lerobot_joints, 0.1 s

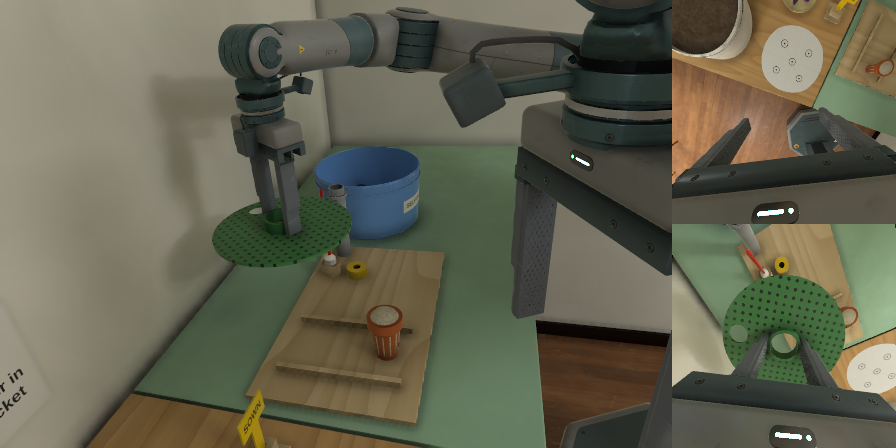R joints 104 31 -95 69 -80 96 11, 733 -249 218, 0 0 -100, -45 89 0, 57. L joints 121 43 -98 103 -65 98 -120, 558 240 316, 0 0 -100, 0 -100 0, 128. Torso joints 593. Base. Camera 749 455 574, -13 -87 -47, -97 20 -10
{"right_j1.pos": 103.8, "right_j2.pos": 30.9, "right_j3.pos": -94.7, "right_j4.pos": 69.1, "right_j5.pos": -80.2, "right_j6.pos": 96.0, "right_j7.pos": 11.3, "right_grip.pos": 45, "left_j1.pos": 120.7, "left_j2.pos": 43.4, "left_j3.pos": -97.7, "left_j4.pos": 102.6, "left_j5.pos": -65.4, "left_j6.pos": 98.3, "left_j7.pos": -120.4, "left_grip.pos": 100, "t1.pos": 592.8, "forward.pos": 0.0, "left.pos": 0.0, "turn_left.pos": 0.0}

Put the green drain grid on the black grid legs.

{"right_j1.pos": 106.4, "right_j2.pos": 38.4, "right_j3.pos": -93.8, "right_j4.pos": 74.7, "right_j5.pos": -79.6, "right_j6.pos": 99.4, "right_j7.pos": 3.3, "right_grip.pos": 37, "left_j1.pos": 120.7, "left_j2.pos": 43.4, "left_j3.pos": -97.8, "left_j4.pos": 102.6, "left_j5.pos": -65.4, "left_j6.pos": 98.3, "left_j7.pos": -120.4, "left_grip.pos": 100, "t1.pos": 592.8, "forward.pos": -0.1, "left.pos": 0.0, "turn_left.pos": 0.0}
